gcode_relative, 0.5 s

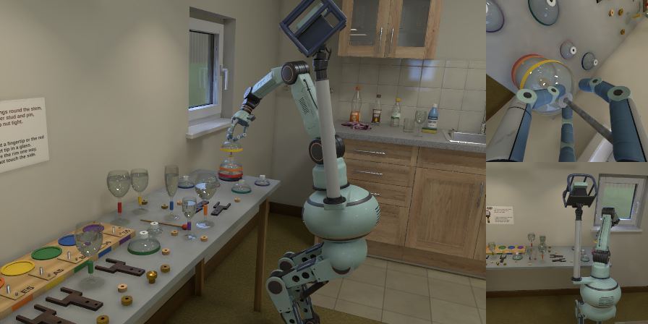R 460 -124 217, 19 53 -83, 85 32 41, 30, tips 0 -11 145, 25 14 147, -25 15 147. Base. Camera -323 1780 611, 34 -91 -24, -93 -36 4

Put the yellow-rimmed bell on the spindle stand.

G91 G1 X0.2 Y0.6 Z-57.3 A0.0 B0.0 C0.0 S15.0
